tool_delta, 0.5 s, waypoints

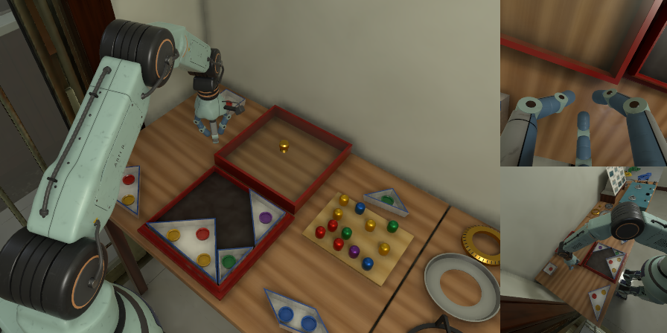R -116 847 883, 3 100 -1, -77 2 -64, 28, tips 0 -22 147, 19 11 147, -19 11 147. Base. Camera 920, -1 75 66, 100 1 0

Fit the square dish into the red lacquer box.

R419473509499497479501t500500500i500500500m500500500 B500500500
